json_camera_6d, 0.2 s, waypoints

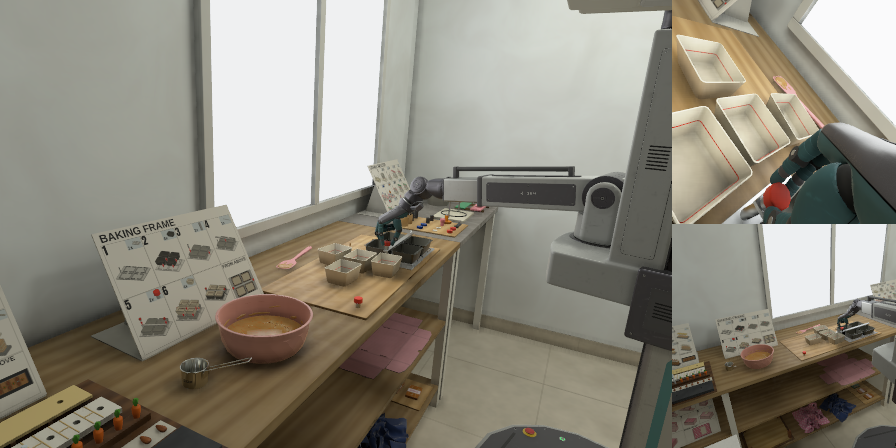R 186 65 1677, -4 97 24, -100 -6 6, 18, tips 15 31 122, 24 64 123, 6 63 123, -8 29 71, -16 30 61. Base. Camera 570, 4 -97 -25
{"arm": {"position": [0.186, 0.065, 1.677], "rotation": [-0.072, 0.239, -0.968, -0.997, -0.055, 0.060], "gripper": 0.018, "thumb": [0.015, 0.031, 0.122], "index": [0.024, 0.064, 0.123], "middle": [0.006, 0.063, 0.123], "ring": [-0.008, 0.029, 0.071], "little": [-0.016, 0.030, 0.061]}, "base": [0.000, 0.000, 0.000]}

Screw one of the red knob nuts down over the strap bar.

{"arm": {"position": [0.186, 0.065, 1.677], "rotation": [-0.487, 0.200, -0.850, -0.873, -0.154, 0.464], "gripper": 0.003, "thumb": [0.018, 0.050, 0.115], "index": [0.022, 0.055, 0.121], "middle": [0.005, 0.053, 0.119], "ring": [-0.008, 0.028, 0.067], "little": [-0.016, 0.030, 0.059]}, "base": [0.000, 0.000, 0.000]}
